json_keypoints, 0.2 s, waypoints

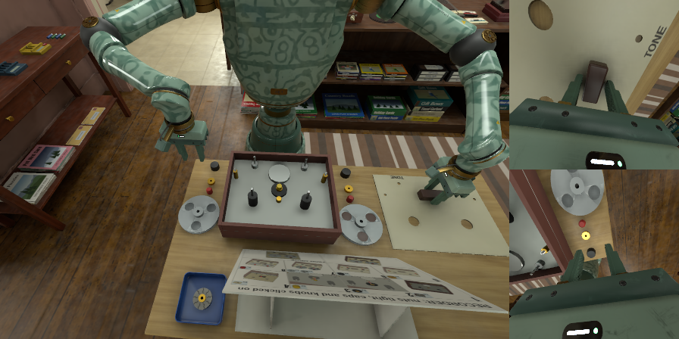R 453 -242 149, 0 0 -100, 0 -100 0, 40. L 454 496 21, 1 -1 -100, -100 -1 -1, 42. Base. Camera 877 -10 671, -59 -7 -80, -9 100 -3
{"right": {"points": [452.5, -241.6, 269.1, 453.0, -212.1, 149.0, 452.8, -271.8, 149.1]}, "left": {"points": [453.4, 496.6, 140.6, 423.5, 495.6, 20.3, 485.4, 496.2, 20.9]}, "base": [0.0, 0.0, 0.000]}

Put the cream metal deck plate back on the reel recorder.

{"right": {"points": [452.6, -241.7, 268.9, 453.1, -212.1, 148.9, 452.8, -271.8, 149.0]}, "left": {"points": [453.6, 496.4, 140.8, 437.1, 495.5, 20.6, 472.5, 495.9, 21.0]}, "base": [-0.3, 0.1, 0.000]}
